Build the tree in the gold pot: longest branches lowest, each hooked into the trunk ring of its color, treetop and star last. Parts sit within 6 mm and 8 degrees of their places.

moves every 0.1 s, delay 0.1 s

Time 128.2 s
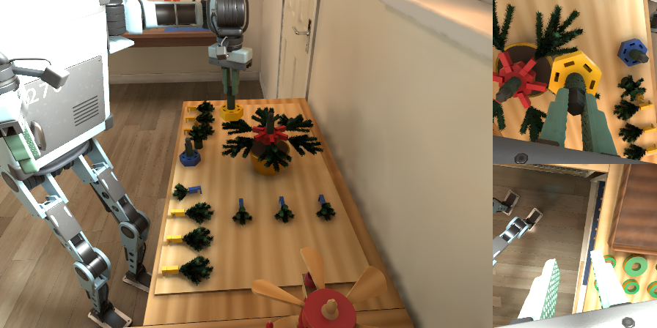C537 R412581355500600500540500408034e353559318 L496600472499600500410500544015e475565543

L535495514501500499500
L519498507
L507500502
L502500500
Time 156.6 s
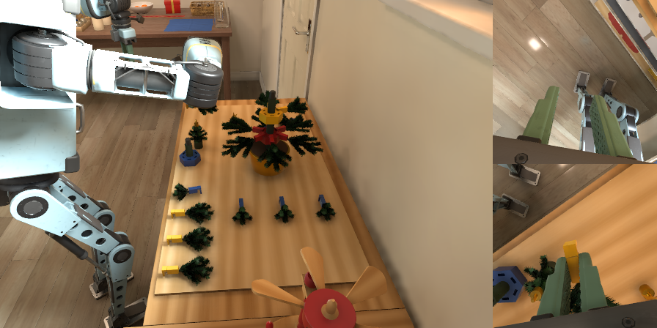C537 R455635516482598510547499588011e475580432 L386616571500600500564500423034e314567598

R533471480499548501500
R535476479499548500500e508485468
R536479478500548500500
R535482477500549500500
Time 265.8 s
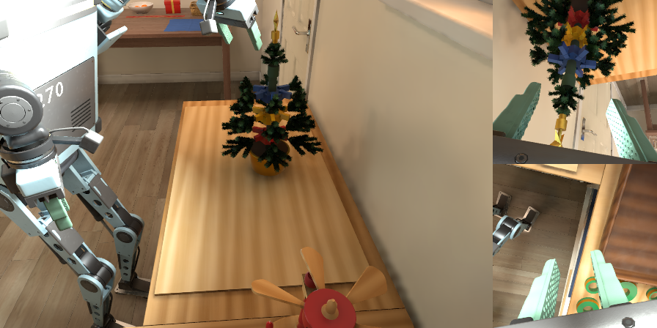C537 R421603346500600500548500412034e358556302 L499558441531582548416500554070e450513483

hold
hold
hold
hold
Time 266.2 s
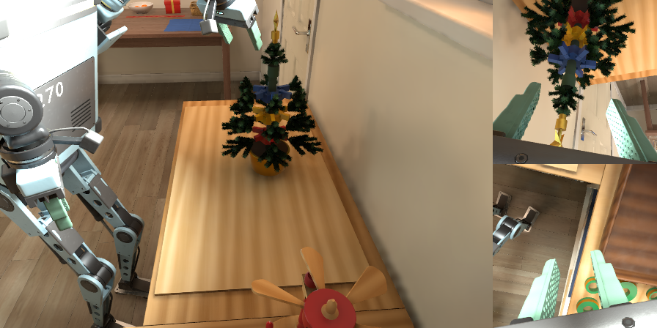C537 R421603346500600500548500412034e358556302 L499557441531582548416500554070e450513483

hold
hold
hold
hold
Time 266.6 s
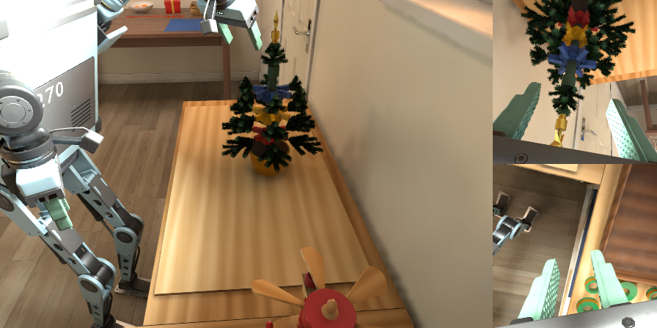C537 R421603346500600500548500412034e358556302 L499557441531582548416500554070e450513483

done
